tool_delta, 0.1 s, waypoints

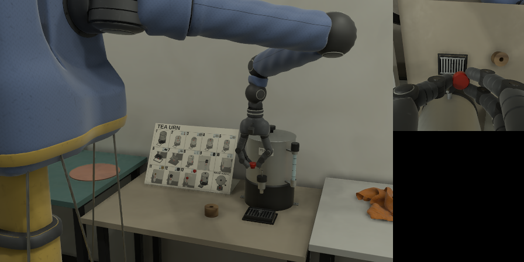R 211 540 1575, 0 100 0, -93 0 37, 17, tips 0 -20 176, 15 21 178, -15 20 178. Base. Camera 779, 0 26 97, 100 1 0

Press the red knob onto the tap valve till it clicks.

R451472487501500499486t500528486i500478491m500476490 B500500500
